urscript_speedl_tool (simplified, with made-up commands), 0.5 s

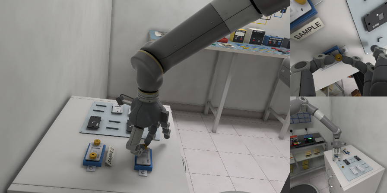R 49 437 607, 5 99 9, 51 -10 85, 17, tips 0 -22 157, 30 98 174, 0 19 160, -30 98 175. Camera 463, 5 40 91, 99 -12 0

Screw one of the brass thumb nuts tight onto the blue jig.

speedl(in_tool([0.002, 0.001, 0.002, 0.00, 0.21, -2.04]), a=5)
rq_move(210)
set_thumb([0.000, -0.004, 0.000])
set_index([0.000, 0.049, -0.033])
set_middle([0.000, 0.007, 0.000])
set_ring([0.000, 0.051, -0.034])
